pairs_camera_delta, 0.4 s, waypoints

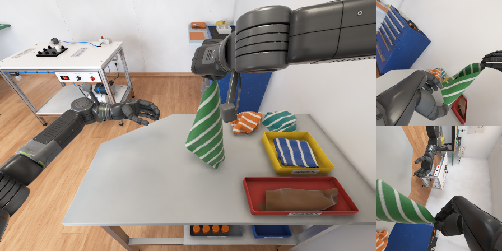R 71 -133 444, 35 -3 94, -90 -30 33, 0, tips 13 40 124, 20 49 125, 4 48 126, -13 48 121, -28 49 109. L -127 -28 570, 85 47 -24, -50 58 -64, 44, tips 15 -17 125, 21 -76 125, 4 -76 125, -13 -77 122, -27 -78 109. Base. Head 0 40. Camera 573, 0 -73 -68

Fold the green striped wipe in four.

R: position x=+0 y=+1 z=-2 rotation rx=-0.1 ry=-8.8 rz=-7.6 thumb thumb_x=+4 thumb_y=+23 thumb_z=-10 index index_x=-1 index_y=-12 index_z=-5 middle middle_x=+1 middle_y=-7 middle_z=-3 ring ring_x=+0 ring_y=+0 ring_z=+0 little little_x=+0 little_y=+0 little_z=+0 | L: position x=+0 y=+0 z=+0 rotation rx=+0.1 ry=-0.1 rz=+0.0 grip=-1 thumb thumb_x=+0 thumb_y=+0 thumb_z=+0 index index_x=+0 index_y=+0 index_z=+0 middle middle_x=+0 middle_y=-1 middle_z=+0 ring ring_x=+0 ring_y=-1 ring_z=+0 little little_x=+0 little_y=+0 little_z=+0 | base forward=+0 left=+0 turn_left=+0.0
